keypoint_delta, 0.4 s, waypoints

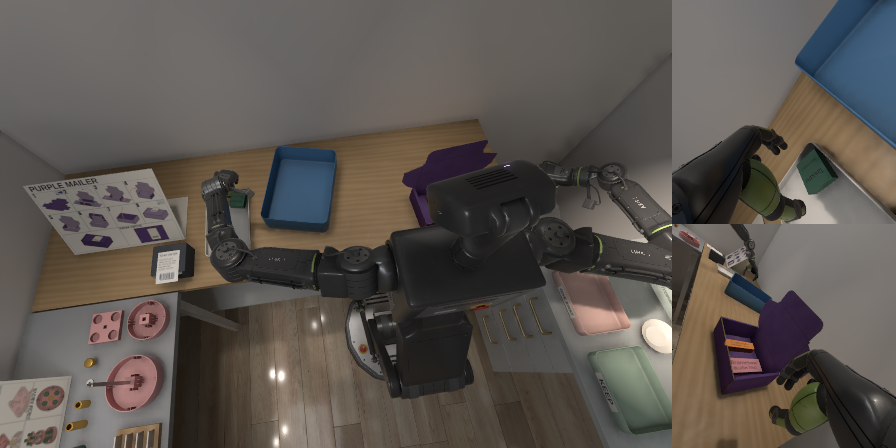R 609 940 554, -23 96 14, -83 -27 48, 30, tips 15 25 125, 23 69 125, 6 69 125, -10 40 66, -21 39 59. L -429 1029 611, -26 97 1, -7 -1 -100, 74, tips 15 -2 124, 24 -91 125, 6 -91 125, -10 -40 66, -21 -39 59. Base. Camera 1130, -3 91 41, 100 3 0

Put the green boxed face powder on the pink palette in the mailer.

R500500500497499501504501497t500500500i500500500m500500500r500500500l499500499 L500570502505502496506501505t500500500i500500500r500500500l500500499
